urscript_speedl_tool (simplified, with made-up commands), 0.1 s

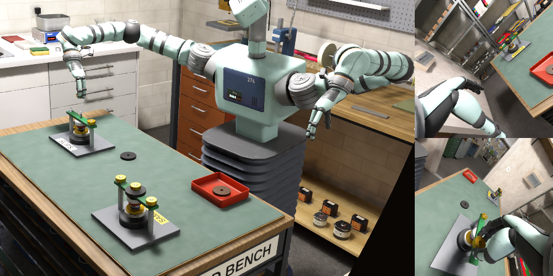R -408 593 1690, 0 100 0, 41 0 -91, 20, tips 13 23 104, 20 56 105, 5 56 105. L 333 485 1225, 0 100 0, 65 0 76, 81, tips 13 10 103, 18 -89 104, 3 -90 105. Camera 767, 3 40 92, 100 -7 0

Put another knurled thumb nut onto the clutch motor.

right: speedl(in_tool([-0.091, 0.010, 0.011, 0.03, 0.03, -0.72]), a=5)
right: rq_move(238)
right: set_thumb([0.000, 0.000, 0.000])
right: set_index([0.000, 0.000, 0.000])
right: set_middle([0.000, 0.000, 0.000])
left: speedl(in_tool([-0.003, 0.000, 0.001, 0.00, 0.00, 0.00]), a=5)
left: rq_move(0)
left: set_thumb([0.000, 0.000, 0.000])
left: set_index([0.000, 0.000, 0.000])
left: set_middle([0.000, 0.000, 0.000])
